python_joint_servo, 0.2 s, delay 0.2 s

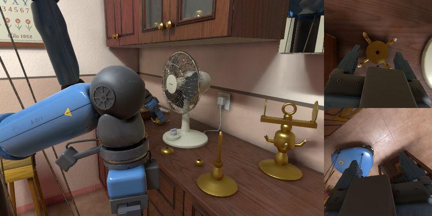R joints 24 -5 119 -2 -108 -26, 383 -355 114, 8 -7 -99, 3 -100 7, 94. L joints 36 5 88 9 -61 -17, 511 489 44, 51 20 -84, 36 -93 0, 80. Torso joints 802. Base. Camera 392 -633 389, 12 96 -25, 99 -12 0
right.servo_j([0.411, -0.082, 2.072, -0.032, -1.892, -0.455])
right.gripper.move(0.094)
left.servo_j([0.626, 0.096, 1.537, 0.159, -1.073, -0.294])
left.gripper.move(0.080)
torso.move(0.802)
base.move(0.000, 0.000, 0.000)

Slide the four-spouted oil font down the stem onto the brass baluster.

left.servo_j([0.622, 0.120, 1.450, 0.165, -1.007, -0.302])
